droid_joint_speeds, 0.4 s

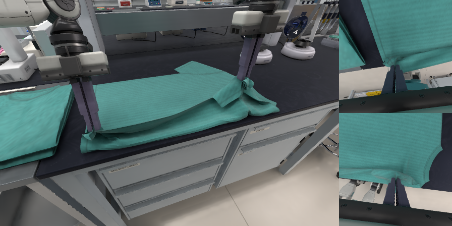R joints 121 23 -117 49 121 -104 8, 564 -255 978, -9 -2 -100, 24 -97 0, 4. L joints 120 31 -116 79 138 -101 56, 422 173 925, -42 -10 -90, 24 -97 0, 4. Torso joints 215. Base. Head -3 41. Camera 154 -4 1192, 75 -4 -66, -5 -100 0

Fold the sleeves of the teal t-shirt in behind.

[-0.26, -0.21, 0.03, -0.42, -0.09, 0.11, -0.17, 0.97, -0.20, -0.13, 0.00, -0.39, 0.02, -0.15, -0.20, 0.97, 0.000, 0.000, 0.000, 0.000, 0.00, 0.00]
